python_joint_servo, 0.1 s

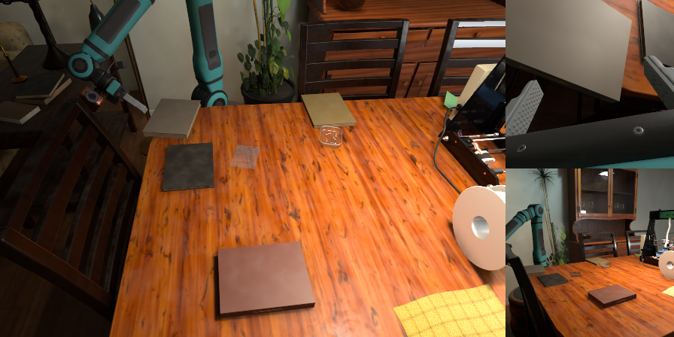R joints 54 -4 128 41 92 -3, 406 -223 70, 26 75 -61, 80 19 58, 110. Camera 1381 57 680, -71 8 -69, 11 99 0
arm.servo_j([0.939, -0.072, 2.237, 0.716, 1.604, -0.060])
arm.gripper.move(0.110)

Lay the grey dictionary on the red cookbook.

arm.servo_j([0.957, -0.021, 2.256, 0.741, 1.676, -0.285])
